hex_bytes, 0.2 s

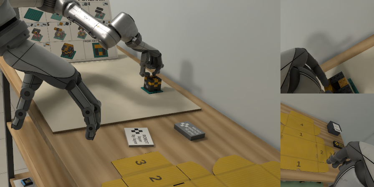R -118 318 598, 0 100 0, 100 0 -2, 104, tips 9 -10 133, 25 112 135, 7 113 135, -11 113 131. L 83 537 1447, 9 99 -6, -85 5 -52, 2, tips 18 -38 119, 19 -64 120, 7 -47 77, -11 -43 70. Base. Camera 598, 3 39 92, 100 -8 0

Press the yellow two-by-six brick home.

80380E8058008008000008008008008008008008008008008008008008137ED74E7EF7EF7FCBC37EF87A8107F07A0807800803815800800800800800800
